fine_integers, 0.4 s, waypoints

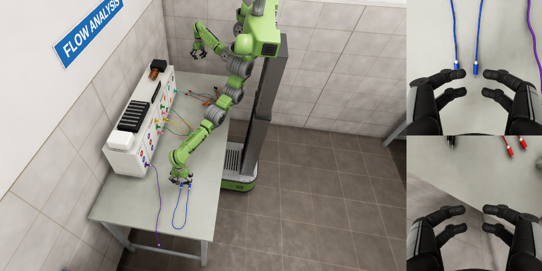R 420 -411 200, 0 0 -100, 84 54 0, 27, tips 18 -22 130, 18 22 130, -18 21 130, -18 -21 130. L 325 637 63, 0 0 -100, 100 6 0, 27, tips 19 21 130, 18 -21 131, -18 -21 130, -18 21 131. Base. Camera 90 1252 1284, 11 -62 -78, -98 -18 0
42039,-41123,19971,15077,27530,10,2705,1808,-2154,13043,1842,2151,13001,-1842,2130,13015,-1842,-2085,13045,32501,63717,6271,-21509,-22889,55,2663,1872,2121,13014,1842,-2143,13059,-1842,-2091,13044,-1842,2140,13061,0,0,0

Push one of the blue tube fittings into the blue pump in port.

42070,-41085,19969,15076,27528,1,2698,1810,-2148,13043,1842,2142,13009,-1842,2158,13000,-1842,-2075,13053,33251,66257,746,-21734,-22741,-4,2656,1866,2176,13020,1842,-2213,13055,-1842,-2082,13052,-1842,2154,13074,8,5,0
